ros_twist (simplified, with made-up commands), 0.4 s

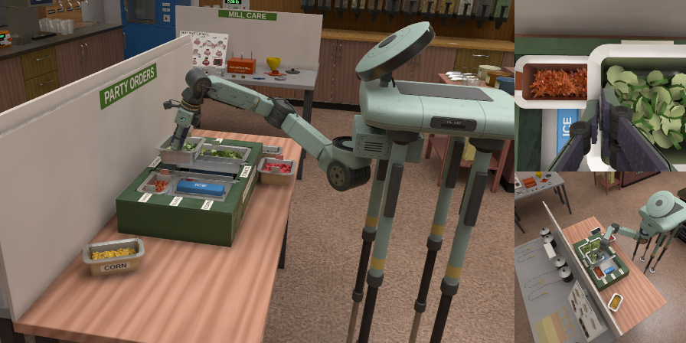R 828 -8 240, 34 -3 -94, 0 -100 2, 2. Base. Camera 339 1488 829, 12 -91 -40, -99 -15 5

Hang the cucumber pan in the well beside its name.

twist: {linear: {x: 0.027, y: -0.055, z: -0.024}, angular: {x: 0.00, y: 0.00, z: 0.01}}
gripper: {position: 0.000}
cmd_vel: {linear: {x: 0.000, y: 0.000}, angular: {z: 0.000}}
